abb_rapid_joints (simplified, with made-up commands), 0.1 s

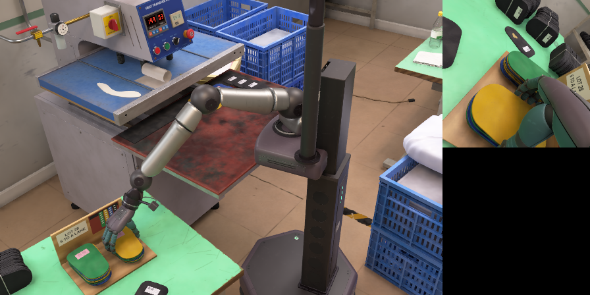R joints -51 72 5 59 36 14 -53, 438 604 52, 1 3 -100, 31 95 4, 89, tips 16 -11 123, 21 93 125, 4 94 125, -13 91 121, -27 87 110. Torso joints 722. Base. Camera -477 1481 1296, 41 -71 -58, -88 -47 -5
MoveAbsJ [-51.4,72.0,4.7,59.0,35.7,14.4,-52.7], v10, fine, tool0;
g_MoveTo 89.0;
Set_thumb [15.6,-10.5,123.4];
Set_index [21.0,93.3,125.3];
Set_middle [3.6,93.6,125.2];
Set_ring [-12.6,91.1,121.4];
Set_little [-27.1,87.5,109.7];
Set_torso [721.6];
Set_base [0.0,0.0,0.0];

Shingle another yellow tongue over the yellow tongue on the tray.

MoveAbsJ [-52.4,68.3,3.1,60.9,35.5,16.0,-50.8], v150, fine, tool0;
g_MoveTo 74.0;
Set_thumb [15.5,-4.3,125.0];
Set_index [21.0,89.4,125.5];
Set_middle [3.6,90.0,125.2];
Set_ring [-12.5,90.5,121.5];
Set_little [-27.6,87.5,109.4];
Set_base [0.1,0.0,0.0];
